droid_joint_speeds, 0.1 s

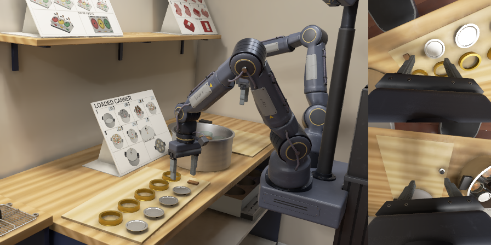R joints -15 14 -29 92 -14 72 -18, 431 -338 232, 0 0 -100, -17 99 0, 76. L joints 36 23 27 115 -41 48 -5, 390 305 73, 0 -1 -100, 41 91 0, 76. Torso joints 537. Base. Camera -241 1505 613, 46 -85 -25, -87 -49 7

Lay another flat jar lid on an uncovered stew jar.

[0.00, 0.00, 0.00, 0.00, 0.00, 0.00, 0.00, 0.31, 0.12, 0.04, -0.08, 0.04, -0.07, -0.14, -0.10, 0.31, 0.000, 0.000, 0.000, 0.00]
